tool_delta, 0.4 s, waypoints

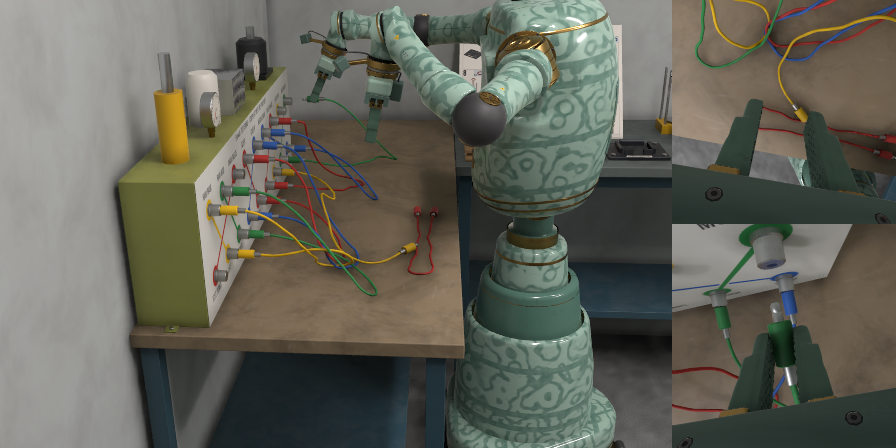R -76 543 2191, -41 91 4, 11 1 99, 17. L 56 474 1593, -18 98 2, 12 0 99, 34. Base. Camera 1586, -1 39 92, 100 3 0

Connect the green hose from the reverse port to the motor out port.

R500499502500501500484 L500500500 B500500500
